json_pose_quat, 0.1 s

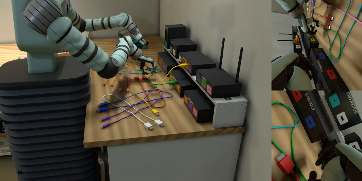R 482 76 39, 13 -25 -96, 99 13 10, 8, tips 15 25 91, 15 54 92, 5 36 62. L 507 331 120, 60 10 -79, -17 99 -1, 7, tips 14 -25 90, 15 -54 91, 5 -36 63. Base. Camera 233 -1137 531, 13 90 -43, 99 -15 -2
{"right": {"position": [0.482, 0.076, 0.039], "rotation": [0.132, 0.659, 0.739, -0.050], "gripper": 0.008, "thumb": [0.015, 0.025, 0.091], "index": [0.015, 0.054, 0.092], "middle": [0.005, 0.036, 0.062]}, "left": {"position": [0.507, 0.331, 0.120], "rotation": [0.322, -0.080, 0.943, 0.025], "gripper": 0.007, "thumb": [0.014, -0.025, 0.090], "index": [0.015, -0.054, 0.091], "middle": [0.005, -0.036, 0.063]}, "base": [0.000, 0.000, 0.000]}

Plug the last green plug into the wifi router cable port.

{"right": {"position": [0.481, 0.087, 0.039], "rotation": [0.128, 0.653, 0.745, -0.044], "gripper": 0.007, "thumb": [0.015, 0.024, 0.091], "middle": [0.005, 0.036, 0.061]}, "left": {"index": [0.015, -0.054, 0.092]}}
